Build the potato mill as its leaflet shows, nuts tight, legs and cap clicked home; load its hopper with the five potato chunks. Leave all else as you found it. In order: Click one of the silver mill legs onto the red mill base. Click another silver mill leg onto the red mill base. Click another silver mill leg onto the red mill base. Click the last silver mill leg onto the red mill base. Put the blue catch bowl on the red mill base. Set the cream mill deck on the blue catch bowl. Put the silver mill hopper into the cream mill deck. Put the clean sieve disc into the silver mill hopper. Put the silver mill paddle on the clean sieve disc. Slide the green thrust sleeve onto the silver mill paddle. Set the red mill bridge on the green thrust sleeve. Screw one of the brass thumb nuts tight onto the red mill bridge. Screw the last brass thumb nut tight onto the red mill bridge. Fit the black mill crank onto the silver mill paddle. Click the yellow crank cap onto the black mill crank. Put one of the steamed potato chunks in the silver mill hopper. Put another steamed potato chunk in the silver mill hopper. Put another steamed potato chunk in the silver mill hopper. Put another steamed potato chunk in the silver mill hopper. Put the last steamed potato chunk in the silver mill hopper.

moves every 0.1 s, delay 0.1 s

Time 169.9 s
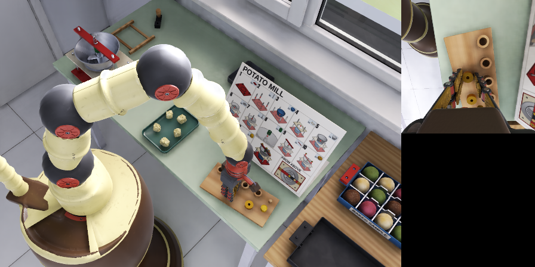C558 R531802383500600501570499571027e483639376

hold
hold
R499499499500500500490
hold
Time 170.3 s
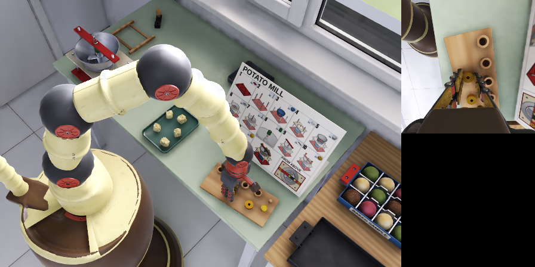C558 R531802383500600501570499571027e483639376

hold
hold
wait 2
R499489499
R499478500499499500500
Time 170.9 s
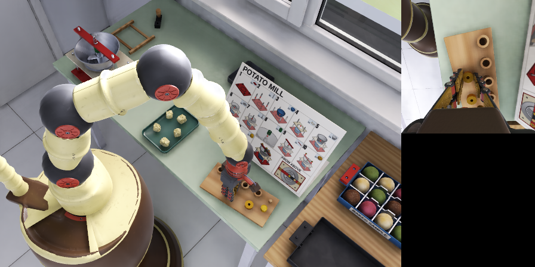C558 R531802383500600501570499571027e483639376

R496469504500497500500
R488468511500495500500
R478473522500490500500
R469477532500484500500
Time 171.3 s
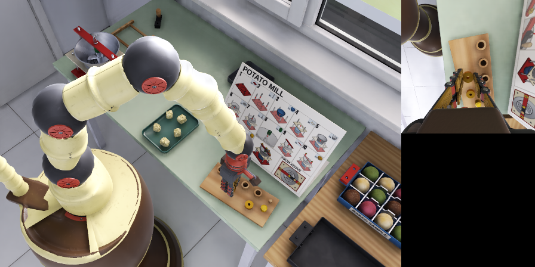C558 R528791386501600500567499575027e473631377

R460480540500480501500
R457479545501478501500
R455479546501477501500
R454478546501476501500
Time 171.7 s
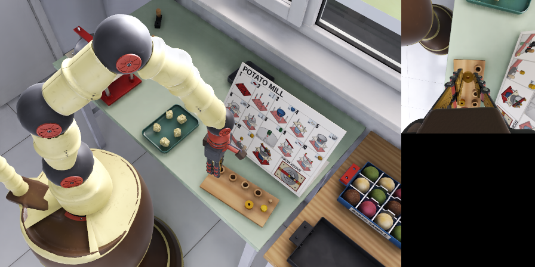C558 R513783403501600499544500590027e459624384

R454478546501476501500
R455478547501477501500
R454479547501477502500
R454479548501476502500
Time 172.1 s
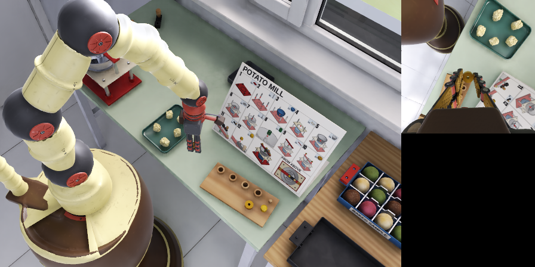C558 R495774422502600499513501599027e445618389

R454479547501476502500
R455478547502477502500
R455478547501477502500
R455478548501477502500
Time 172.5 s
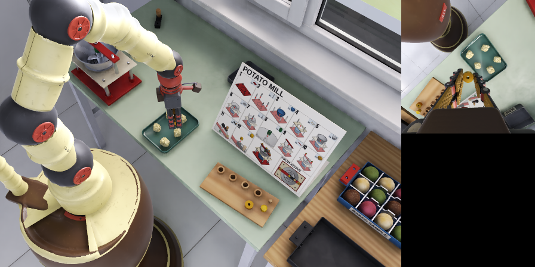C558 R477767441501600499480501598027e434615391

R455479548501476502500
R455479548501476502500
R456478548501476501500
R456478547501477501500
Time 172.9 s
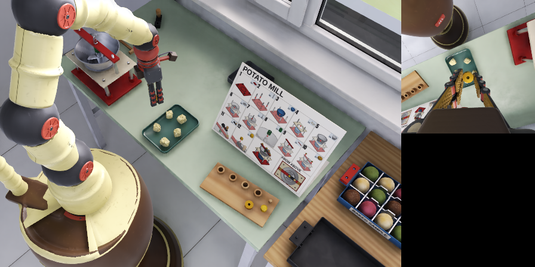C558 R459758461501600499450502586027e428614395

R455479547501477502500
R455479547501477502500
R455480548501476502500
R456481548501476502500
